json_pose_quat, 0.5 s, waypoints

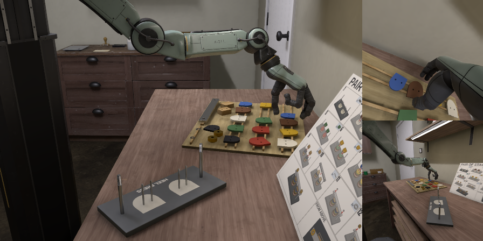R 631 499 60, 0 0 -100, 97 23 0, 66, tips 20 13 149, 30 99 150, 8 99 150, -14 48 80. Base. Camera 1021 -597 452, -57 74 -35, 80 60 -2
{"arm": {"position": [0.631, 0.499, 0.060], "rotation": [0.002, 0.620, 0.785, 0.001], "gripper": 0.066, "thumb": [0.020, 0.013, 0.149], "index": [0.030, 0.099, 0.150], "middle": [0.008, 0.099, 0.150], "ring": [-0.014, 0.048, 0.080]}, "base": [0.000, 0.000, 0.000]}

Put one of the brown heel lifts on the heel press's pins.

{"arm": {"position": [0.631, 0.498, 0.028], "rotation": [0.002, 0.617, 0.787, 0.001], "gripper": 0.067, "thumb": [0.020, 0.014, 0.149]}}
